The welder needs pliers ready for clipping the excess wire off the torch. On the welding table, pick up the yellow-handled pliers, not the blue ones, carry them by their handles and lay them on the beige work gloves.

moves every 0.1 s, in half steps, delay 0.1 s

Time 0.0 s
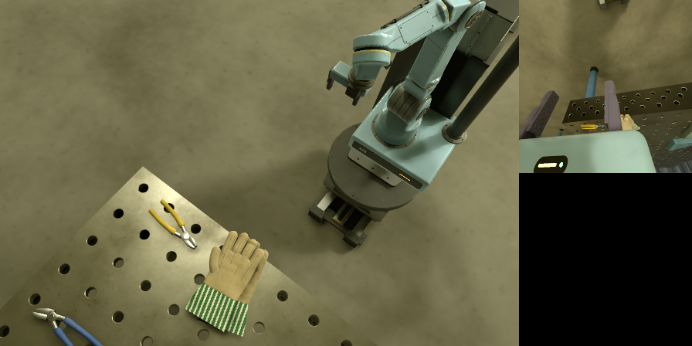C565 R570761423500600499579499439072e634722471

hold
B505500500
B518500500
B533500500
B543500500
B544500500
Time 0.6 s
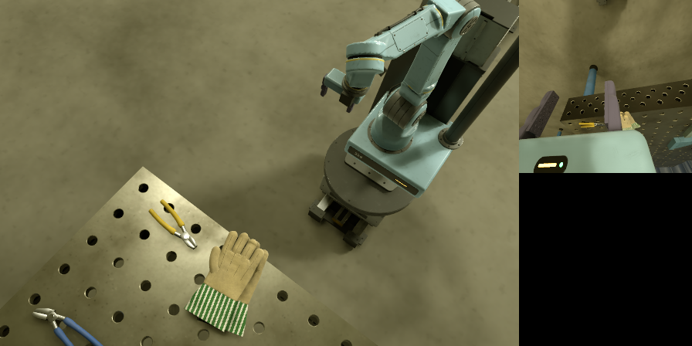C565 R564761415500600499579499439072e629722465

B537500500
B519500500
hold
hold
hold
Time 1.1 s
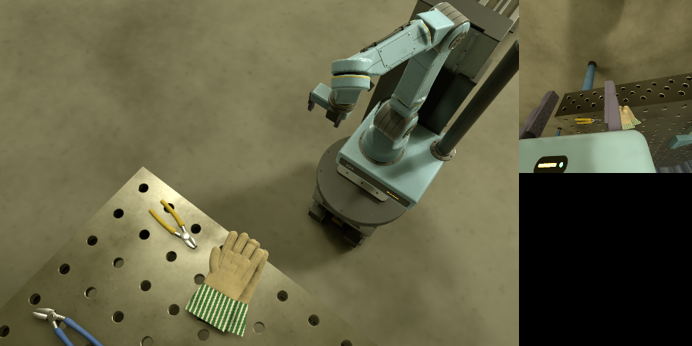C565 R556761405500600499579499439072e620722454

hold
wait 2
R500498500
R500490500e500490500
R500480500e500478500
R500470500e500466500
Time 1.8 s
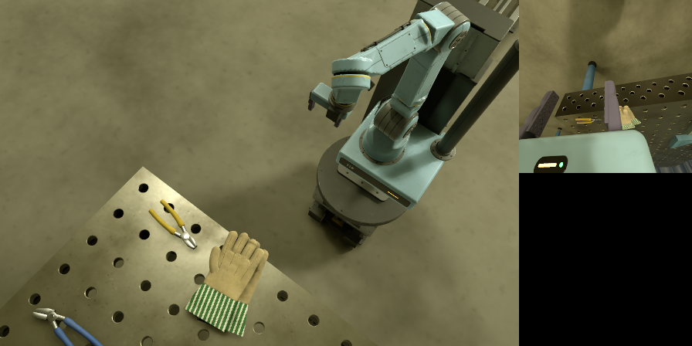C565 R556760405500600499579499439072e620722454

R500460500e500460500
R500450500e500458500
R500448500e498458498
R500456500e500460498
R500460500e500460500
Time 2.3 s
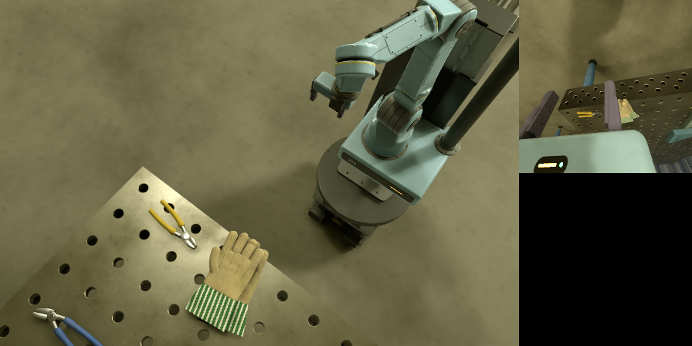C565 R556748405500600499579499439072e620711454

R500460500e500460500
R500460500e500460500
R500462500e500460500
R500458500e500458500
R500458500e500458500
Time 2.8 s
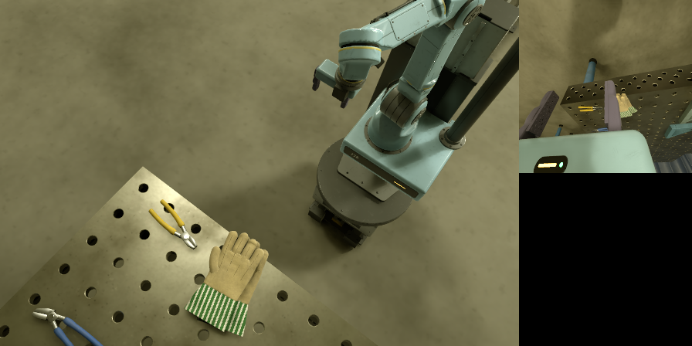C565 R556736405500600499579499439072e620698454

R500460500e500460500
R500460500e500460500
R500460500e500460500
R500460500e500460500
R500460500e500460500
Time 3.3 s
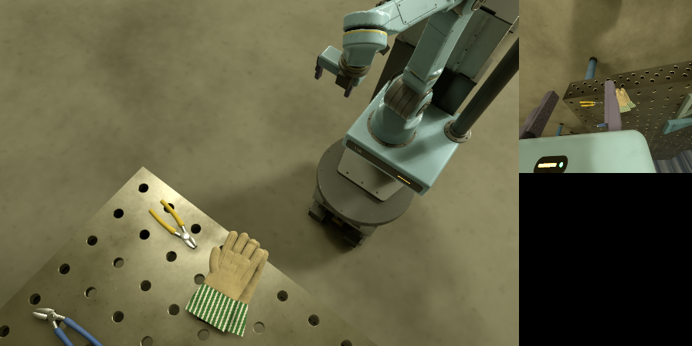C565 R556726405500600499579499439072e620689454

R500462500e500460500
R500462500e500460500
R500466500e500460500
R500474500e502460502
R500486500e500476502
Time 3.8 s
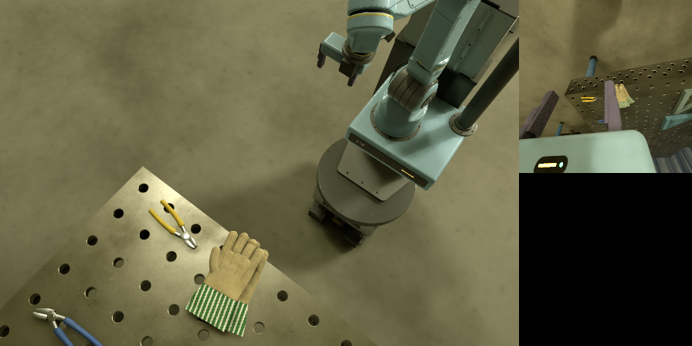C565 R556714405500600499580499439072e620676454

hold
hold
R500498500
hold
hold
R487510494502496500500
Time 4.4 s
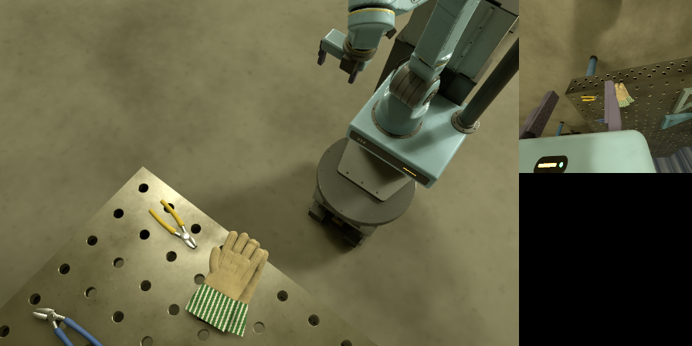C565 R556713405500600499579499439072e620675454

R470524488504490497500
R449540480505482495500
R434550476507476495500
R426558473511474494500
R424562472511472494500
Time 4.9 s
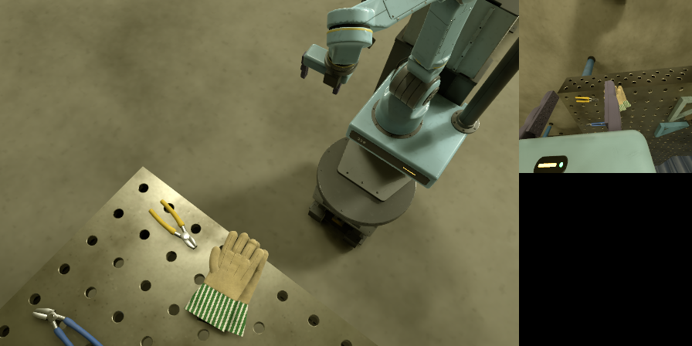C565 R546721402503600504587499450072e611675445

R419564470512470496500
R419564470512468496500
R419564470512468496500
R418564473512468498500
R418564473514468498500
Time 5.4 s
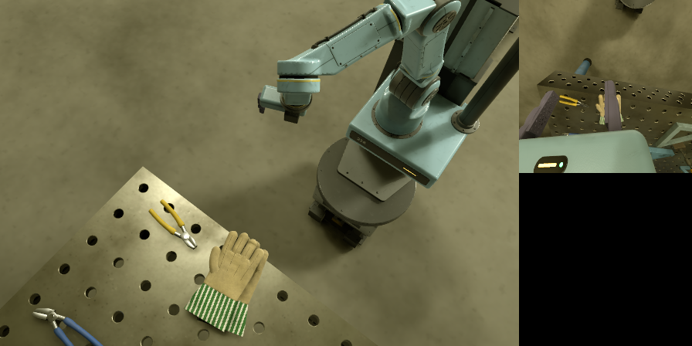C565 R524739393505599516597499477072e591682428

R419562470514466500500
R419560470514466500500
R422558472514466502500
R424558474514466502500
R426556473512466502500
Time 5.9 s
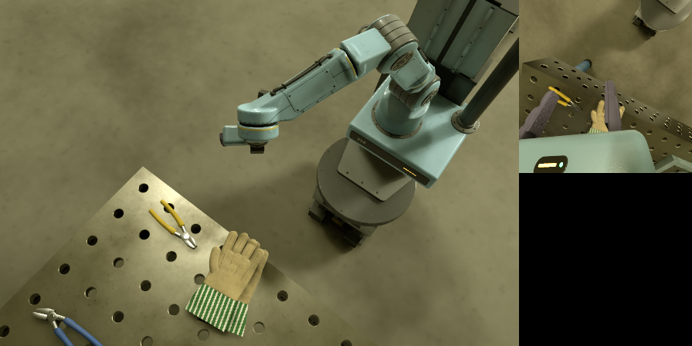C565 R502756386498595530600499508072e571695413

R426554473513466504500
R428552473513464506500
R430550475513464506500
R432550475513466506500
R434546476513466508500
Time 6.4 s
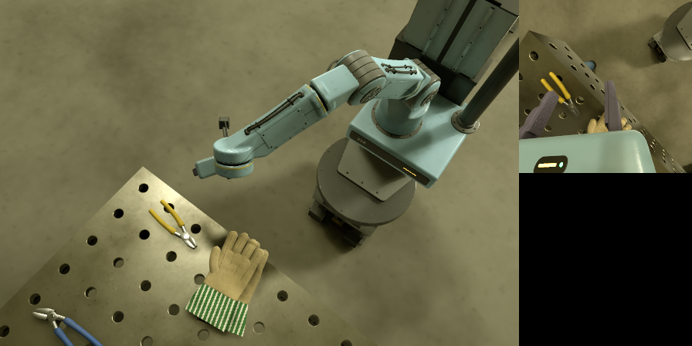C565 R482771379484591539592499540072e558711403

R436544476511464509500
R438542476511466509500
R439540478511466511500
R443538477509466511500
R447534479508466511500
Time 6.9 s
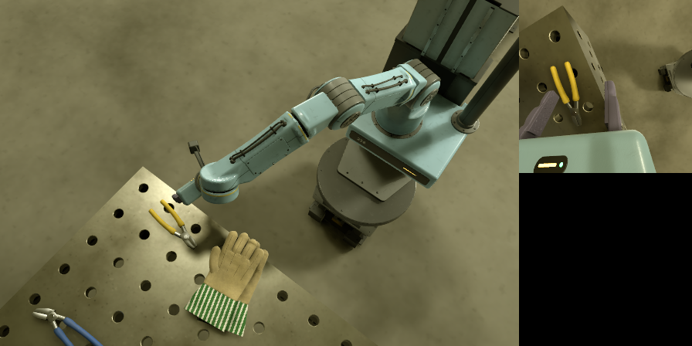C565 R465783373465584541575499567072e550726397

R451534478508468511500
R457528481506470511500
R468520486503476510500
R481510490503484506500
R491504493
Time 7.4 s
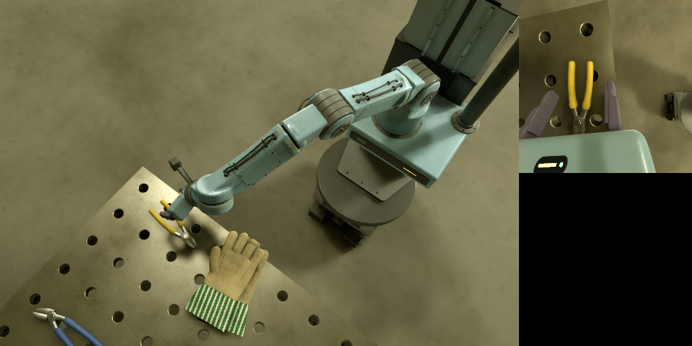C565 R453792368447578534554500584072e546734395

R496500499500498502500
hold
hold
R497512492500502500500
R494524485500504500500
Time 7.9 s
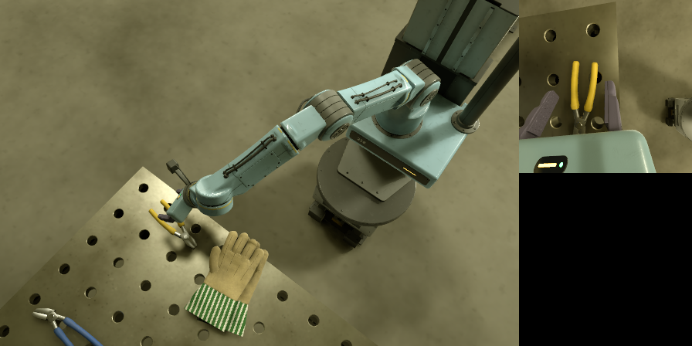C565 R452792367445577533551500586072e545734395

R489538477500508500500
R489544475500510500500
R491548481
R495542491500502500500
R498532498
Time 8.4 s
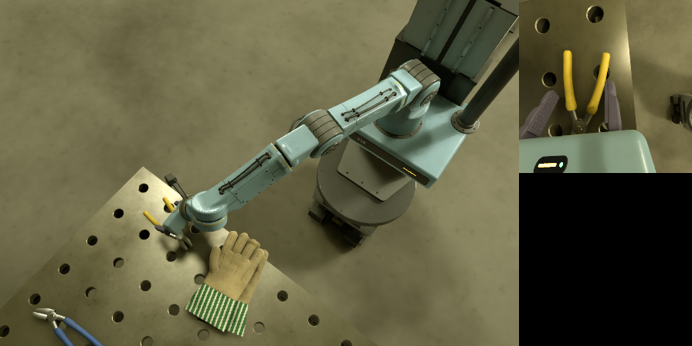C565 R449802362447577536556500583072e542750390

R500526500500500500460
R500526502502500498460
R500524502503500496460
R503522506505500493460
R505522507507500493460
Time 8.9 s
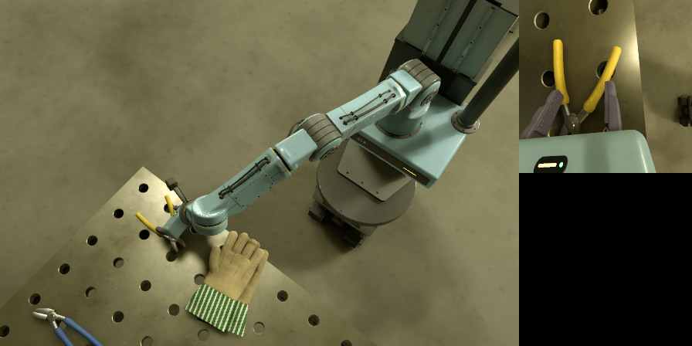C565 R448805360444576534556504583056e541752390

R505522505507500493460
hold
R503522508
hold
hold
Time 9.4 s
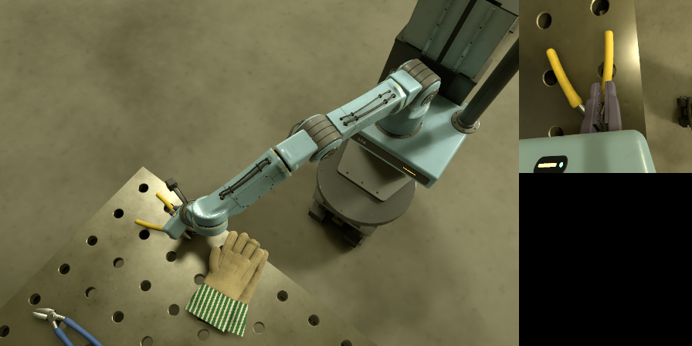C565 R448804360444575535556503583000e541753389

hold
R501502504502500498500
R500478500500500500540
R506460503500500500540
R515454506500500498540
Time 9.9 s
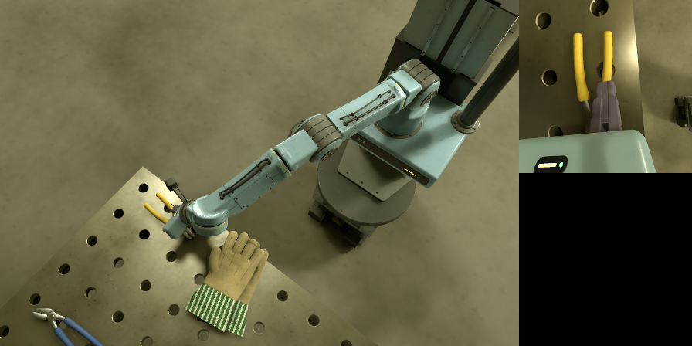C565 R448803360445575535556502583000e542752390

R517468508501502496540
R515482506501502496540
R509492505502500498536
hold
R500500500
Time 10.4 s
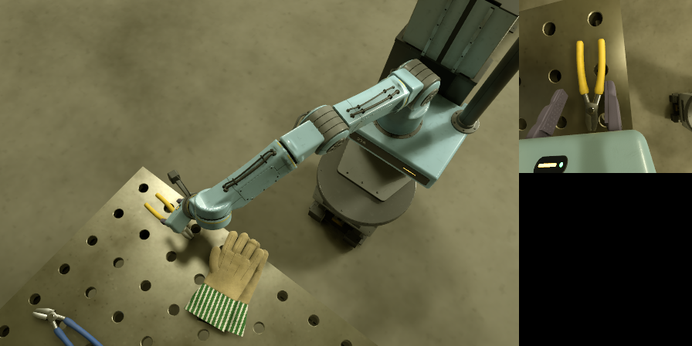C565 R452795362446576536556500583065e544743390

hold
hold
hold
R491508507
R482516515
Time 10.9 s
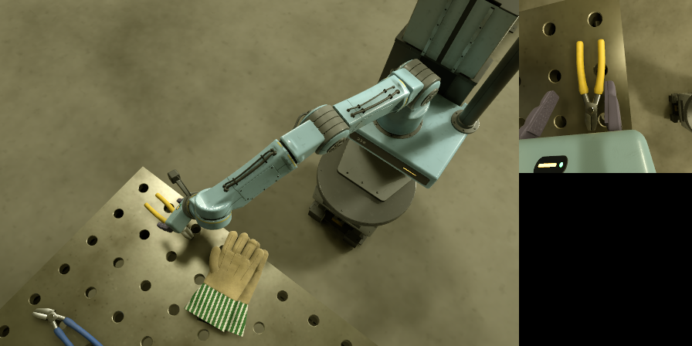C565 R452795362446576536556500583072e544743390

R471526522
R469532524498500498500
R478538519
R489536508
R498532500
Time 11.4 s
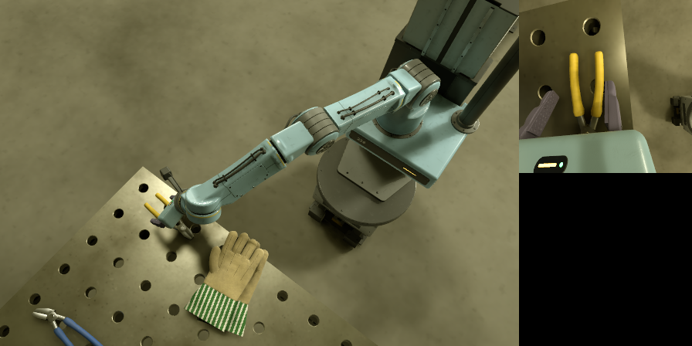C565 R445803367447577536556500583072e540750393

R500526500500500502460
R500514498500500502460
R500506498500500500460
R498502498500500500460
R498500498500500500460
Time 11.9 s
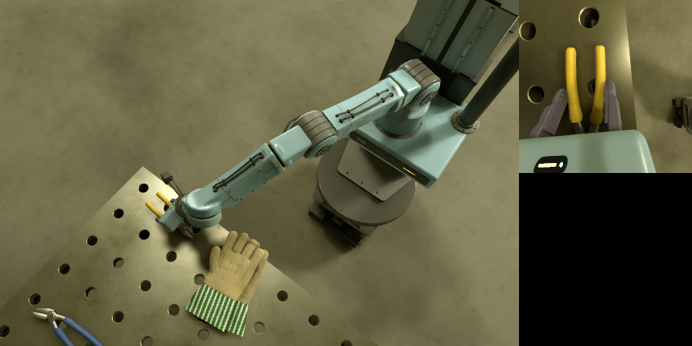C565 R445808367447577536556500583055e539753393

R498500498500500500490
R498500498500500500490
R500500500500500500490
R500500500
hold
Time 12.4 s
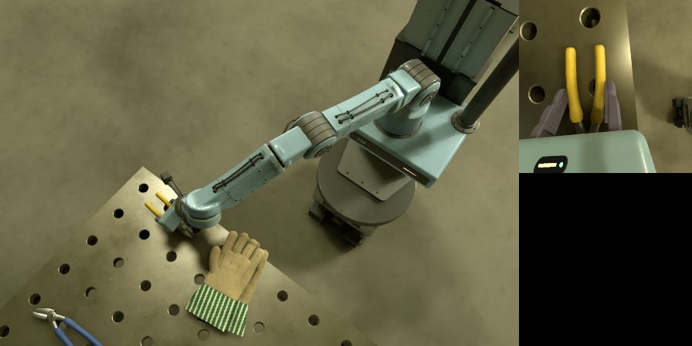C565 R445808366447577536556500583054e539754393

hold
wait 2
R500484500
R502464498500498500500
R508442485500490500500
R520432467500480500500
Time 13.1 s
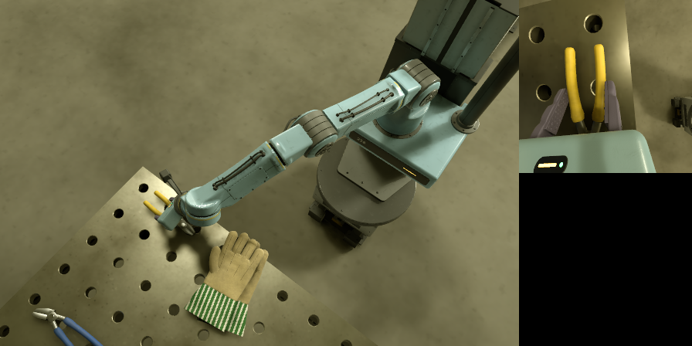C565 R445803366446577535555500584053e539752393

R537432443498466500500
R549446427498454500500
R554464418500448500500
R554480418500446500500
R554490418498444498500
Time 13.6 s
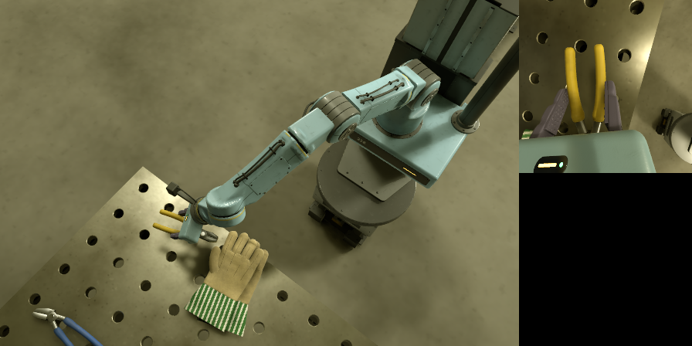C565 R456789348437577512519500598053e549732392

R554498420498446498500
R556504416500446500500
R559510416500446500500e501488508
R556512420498452498500
R548514433498462498500
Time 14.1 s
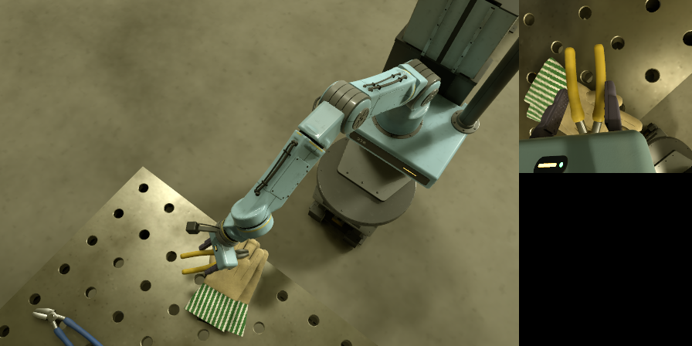C565 R473790324440577477464500593053e553724394

R536516449500472500500
R524512467500482500500
R510504485
R503500496498498500500
hold
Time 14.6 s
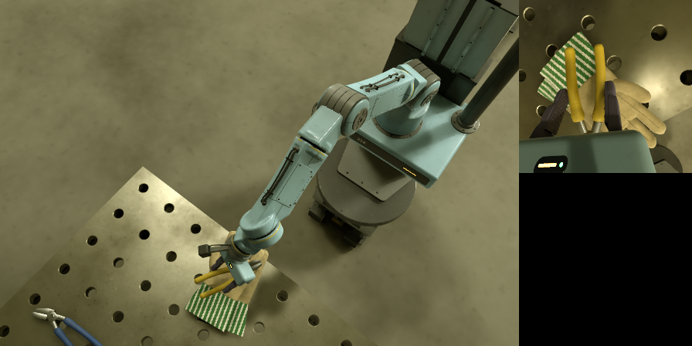C565 R479793315444577468451500587053e553725393

hold
R500510502500500498500
R500522502
R500530500
R502532500
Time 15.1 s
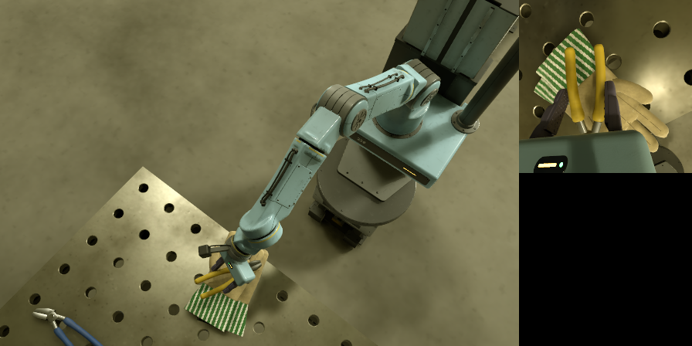C565 R479796316445577468451501587053e552726393

R502526500
R500518500500500500519
R500510500
hold
hold
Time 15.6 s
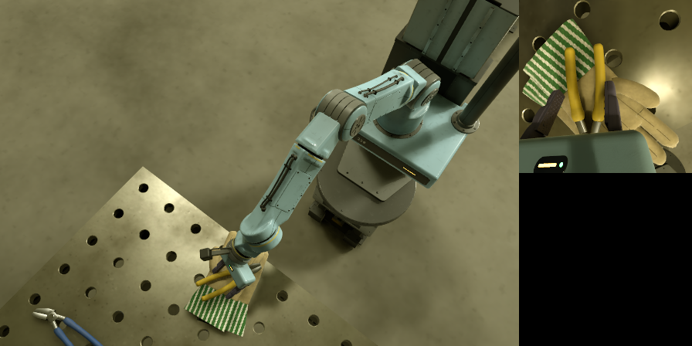C565 R479801315444577468451501587069e552728391

hold
hold
R497486504
R495468509500500502500
R502444514
R512432517
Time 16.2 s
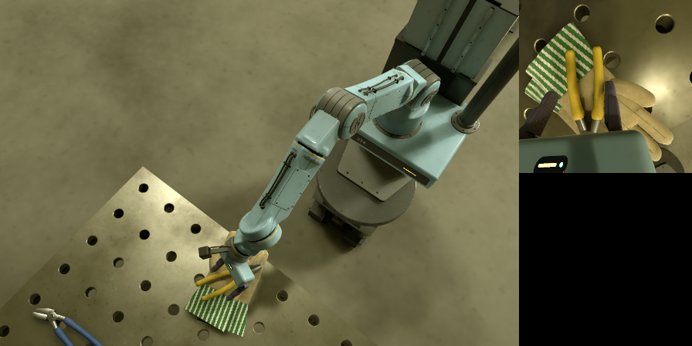C565 R479798316444576468451500587072e552727393

R528428531
R542432543
R546438544
R539448539
R528464529
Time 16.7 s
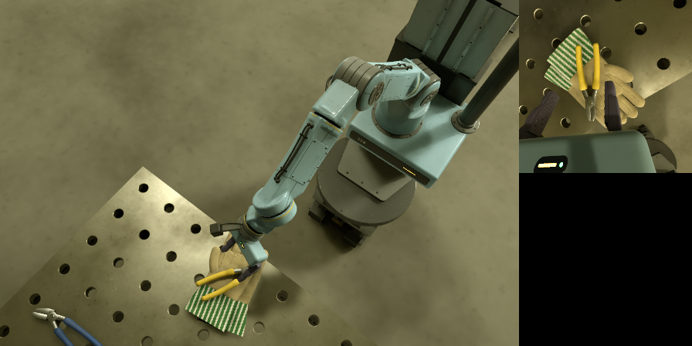C565 R487780325444576468450500587072e560709402

R521474521
R509488511
hold
hold
hold
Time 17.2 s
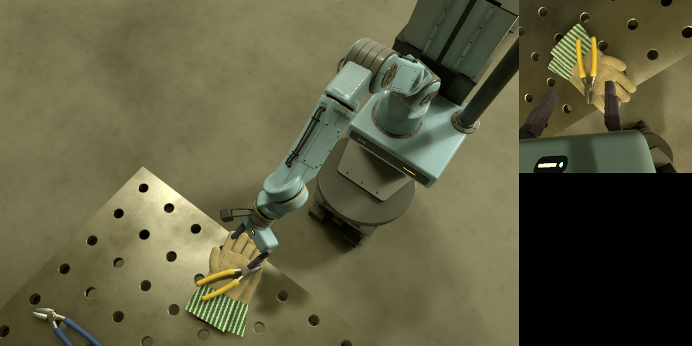C565 R492774330444576468450500587072e565703407

hold
hold
hold
hold
hold
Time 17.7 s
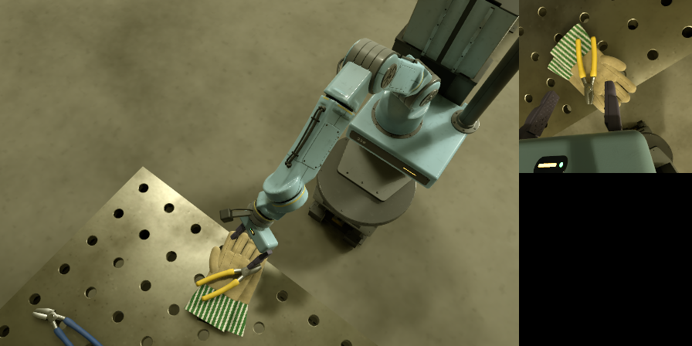C565 R492774330444576468451500587072e564703407

hold
hold
hold
hold
hold
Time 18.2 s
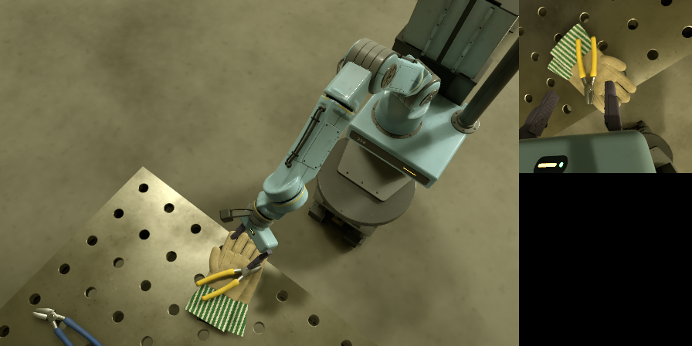C565 R492774330444576468451500587072e564703407

done
